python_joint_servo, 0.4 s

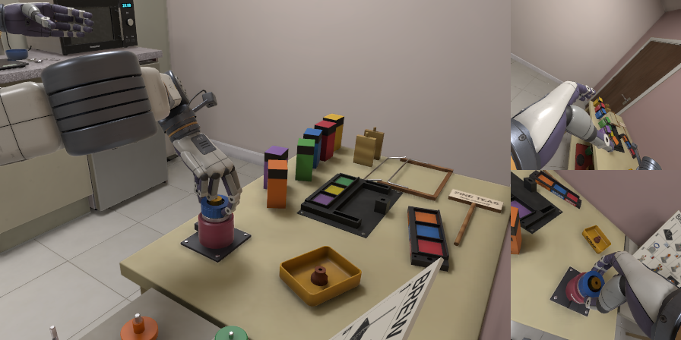R joints 114 52 -122 96 76 -101 131, 547 -403 89, 0 0 -100, -3 -100 0, 49, tips 15 14 124, 25 78 125, 6 78 125, -10 40 58, -21 40 53. L joints 57 16 -15 116 42 -75 91, 587 48 386, 28 -94 -17, -96 -27 -6, 96, tips 15 12 123, 21 -106 124, 4 -106 125, -13 -107 122, -28 -104 102. Torso joints 592. Camera 30 -847 471, 75 51 -42, 57 -82 2
right.servo_j([1.989, 0.900, -2.121, 1.683, 1.321, -1.764, 2.294])
right.gripper.move(0.049)
right.move_thumb(0.015, 0.014, 0.124)
right.move_index(0.025, 0.078, 0.125)
right.move_middle(0.006, 0.078, 0.125)
right.move_ring(-0.010, 0.040, 0.058)
right.move_little(-0.021, 0.040, 0.053)
left.servo_j([0.986, 0.286, -0.266, 2.025, 0.737, -1.308, 1.596])
left.gripper.move(0.096)
left.move_thumb(0.015, 0.012, 0.123)
left.move_index(0.021, -0.106, 0.124)
left.move_middle(0.004, -0.106, 0.125)
left.move_ring(-0.013, -0.107, 0.122)
left.move_little(-0.028, -0.104, 0.102)
torso.move(0.592)

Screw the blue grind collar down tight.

right.servo_j([1.946, 0.838, -2.093, 1.558, 1.434, -1.858, 2.478])
right.gripper.move(0.034)
right.move_thumb(0.017, 0.037, 0.120)
right.move_index(0.023, 0.066, 0.123)
right.move_middle(0.006, 0.066, 0.122)
right.move_ring(-0.010, 0.040, 0.057)
right.move_little(-0.021, 0.041, 0.052)
left.servo_j([0.987, 0.286, -0.265, 2.023, 0.738, -1.307, 1.595])
